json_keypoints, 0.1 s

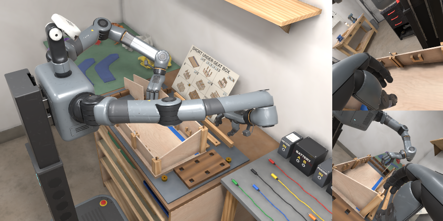R 545 -448 301, -5 31 -95, -17 93 31, 46, tips 17 16 123, 26 78 125, 6 78 125, -13 40 66. L 461 -7 198, -1 -4 -100, 78 62 -3, 24, tips 17 -26 123, 25 -67 124, 6 -67 125, -14 -67 121. Base. Camera -204 -1165 1196, 42 66 -62, 84 -54 1
{"right": {"points": [550.7, -484.8, 414.5, 550.8, -478.3, 290.2, 539.8, -416.8, 310.9], "thumb": [17.2, 15.7, 123.3], "index": [26.4, 77.8, 124.9], "middle": [5.6, 78.1, 124.8], "ring": [-13.1, 40.3, 66.5]}, "left": {"points": [461.7, -2.4, 317.6, 478.1, 6.5, 197.1, 443.6, -21.1, 198.4], "thumb": [16.6, -26.1, 123.4], "index": [25.3, -66.7, 124.2], "middle": [5.6, -66.9, 124.8], "ring": [-14.4, -66.8, 120.5]}, "base": [0.0, 0.0, 0.000]}

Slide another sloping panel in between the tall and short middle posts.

{"right": {"points": [550.8, -484.4, 414.6, 550.9, -477.9, 290.4, 539.8, -416.5, 310.9], "thumb": [17.1, 15.9, 123.3], "index": [26.6, 77.8, 124.9], "middle": [5.6, 77.6, 124.8], "ring": [-13.2, 40.3, 66.6]}, "left": {"points": [468.1, 52.0, 315.5, 485.5, 60.0, 194.9, 446.9, 37.5, 196.2], "thumb": [16.7, -25.6, 123.4], "index": [25.5, -67.1, 124.2], "ring": [-14.7, -66.9, 120.5]}}
